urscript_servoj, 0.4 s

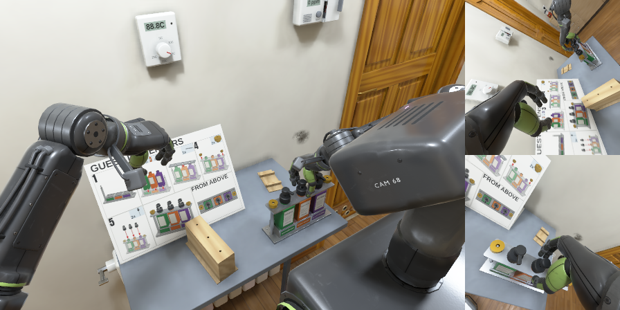R joints 118 52 -111 136 66 -79 94, 402 -171 1053, -2 0 -100, 99 -11 -2, 43, tips 15 18 124, 24 75 125, 7 76 125, -10 41 62, -22 40 56. L joints 118 67 -78 109 113 -70 -29, 442 222 1269, 43 0 -90, -30 94 -14, 31, tips 15 -24 124, 24 -70 125, 6 -70 125, -10 -40 66, -21 -39 60. Torso joints 452. Base. Camera -63 295 1625, 73 -37 -58, -48 -87 -4
servoj([2.0526, 0.9013, -1.9306, 2.3808, 1.1539, -1.3839, 1.6364]) # right
rq_move(140) # right
set_thumb([0.015, 0.018, 0.124]) # right
set_index([0.024, 0.075, 0.125]) # right
set_middle([0.007, 0.076, 0.125]) # right
set_ring([-0.010, 0.041, 0.062]) # right
set_little([-0.022, 0.040, 0.056]) # right
servoj([2.0553, 1.1654, -1.3625, 1.8964, 1.9667, -1.2277, -0.5111]) # left
rq_move(173) # left
set_thumb([0.015, -0.024, 0.124]) # left
set_index([0.024, -0.070, 0.125]) # left
set_middle([0.006, -0.070, 0.125]) # left
set_ring([-0.010, -0.040, 0.066]) # left
set_little([-0.021, -0.039, 0.060]) # left
set_torso([0.452])
set_base([0.000, 0.000, 0.0000])

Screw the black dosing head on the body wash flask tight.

servoj([2.0500, 1.1320, -1.9499, 2.2888, 1.4010, -0.9332, 0.6357]) # right
rq_move(155) # right
set_thumb([0.015, 0.022, 0.124]) # right
set_index([0.024, 0.071, 0.125]) # right
set_middle([0.006, 0.071, 0.125]) # right
set_ring([-0.010, 0.040, 0.066]) # right
set_little([-0.021, 0.039, 0.060]) # right
servoj([2.0569, 1.1621, -1.3621, 1.8910, 1.9677, -1.2312, -0.5118]) # left
rq_move(171) # left
set_index([0.023, -0.070, 0.125]) # left
set_middle([0.006, -0.069, 0.125]) # left
set_little([-0.021, -0.040, 0.059]) # left
set_torso([0.450])
set_base([0.000, 0.000, -0.0002])
